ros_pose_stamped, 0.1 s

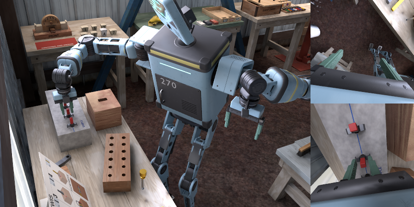R 432 -454 146, 0 1 -100, -87 50 1, 34. L 291 405 361, 0 0 -100, 0 -100 0, 110. Base. Camera 1240 649 1095, -68 -47 -56, -58 81 3
right_pose: {position: {x: 0.4317, y: -0.4539, z: 0.1461}, orientation: {x: -0.499, y: 0.866, z: 0.005, w: 0.001}}
right_gripper: {position: 0.0336}
left_pose: {position: {x: 0.2906, y: 0.4050, z: 0.3612}, orientation: {x: -1.000, y: 0.000, z: 0.001, w: 0.001}}
left_gripper: {position: 0.1100}
base: {forward: 0.0000, left: 0.0000, turn_left: 0.000}

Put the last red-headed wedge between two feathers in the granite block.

right_pose: {position: {x: 0.4311, y: -0.4537, z: 0.1467}, orientation: {x: -0.499, y: 0.866, z: 0.005, w: 0.002}}
left_pose: {position: {x: 0.2904, y: 0.4053, z: 0.3612}, orientation: {x: -1.000, y: 0.000, z: 0.000, w: 0.000}}
base: {forward: -0.0001, left: 0.0001, turn_left: 0.000}
